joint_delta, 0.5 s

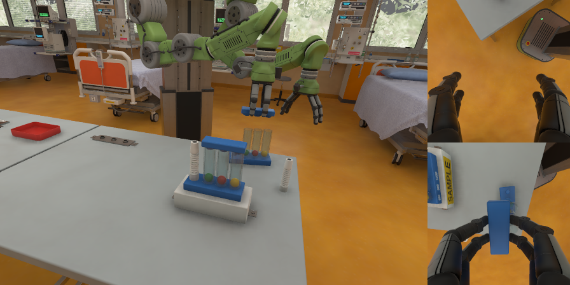R joints -35 16 74 23 118 150 -1, 495 96 206, 0 -1 -100, -90 43 0, 29, tips 18 -22 146, 18 23 146, -18 23 146, -18 -22 146. L joints 29 -39 91 63 116 153 111, 382 363 136, 1 -1 -100, -91 -40 -1, 126, tips 18 74 147, 18 -74 147, -18 -74 147, -18 74 147. Torso joints 762. Base. Camera 1130 -274 415, -86 31 -41, 32 95 5

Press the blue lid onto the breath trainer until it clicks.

R452463419590557434563485t500526489i500461479m500462481r500536482 L499500500500500500501500 B500500500
